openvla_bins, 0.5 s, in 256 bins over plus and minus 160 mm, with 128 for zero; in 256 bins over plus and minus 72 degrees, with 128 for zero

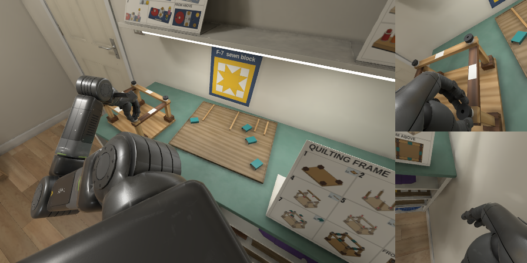R 432 487 103, -24 73 64, 92 -4 39, 96, tips 15 -12 123, 21 106 124, 4 106 125, -13 107 122, -28 104 102. L -273 -63 685, -1 70 71, -17 70 -69, 20, tips 16 -30 125, 24 -65 126, 6 -65 126, -10 -40 63, -21 -39 57. Base. Head 62 46. Camera 618, 0 -70 -72

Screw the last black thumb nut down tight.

128 128 128 128 128 128 255 128 128 128 128 128 128 128 128 128 128 128 128 128 128 128 127 128 129 128 196 197 12 128 128 128 128 128 128 128 128 128 128 128 124 128 128 126 128 128 128 128 128
